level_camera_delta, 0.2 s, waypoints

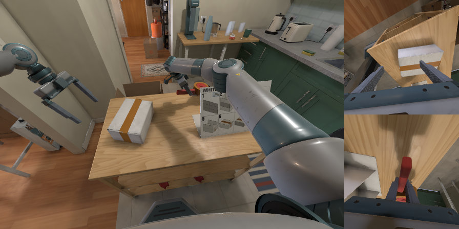R 128 537 688, 51 85 12, -22 -1 97, 22. L -401 408 394, 40 91 -5, 13 0 99, 128. Base. Head -8 48. Camera 641, 0 75 66, 100 0 0

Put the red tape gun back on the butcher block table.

R514558505502498491478 L500500499500500500501 B500500500 E501500
